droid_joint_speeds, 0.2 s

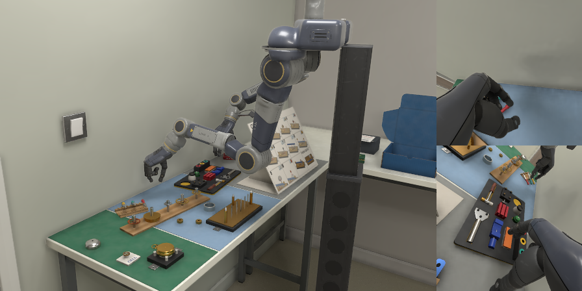R joints 71 71 -117 79 117 -47 -83, 426 -282 89, 0 0 -100, 29 96 0, 95, tips 15 -8 124, 24 102 125, 6 102 125, -10 40 66, -21 39 59. L joints -15 20 -2 76 -23 -67 50, 560 126 81, 3 -7 -100, -89 -46 1, 9, tips 15 -29 125, 15 -64 126, 6 -43 74, -10 -40 66, -21 -39 60. Torso joints 771. Base. Camera -159 1393 666, 33 -90 -30, -94 -35 2

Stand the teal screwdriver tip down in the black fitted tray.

[0.00, 0.00, 0.00, 0.00, 0.00, 0.00, 0.00, 0.01, 0.000, 0.000, 0.000, 0.000, 0.000, 0.000, 0.000, 0.000, 0.000, 0.000, 0.000, 0.000, 0.000, 0.000, 0.000, 0.21, 0.19, 0.11, -0.28, -0.12, 0.05, 0.00, 0.90, 0.000, 0.000, 0.000, 0.000, 0.000, 0.000, 0.000, 0.000, 0.000, 0.000, 0.000, 0.000, 0.000, 0.000, 0.000, 0.000, 0.000, 0.000, 0.00]
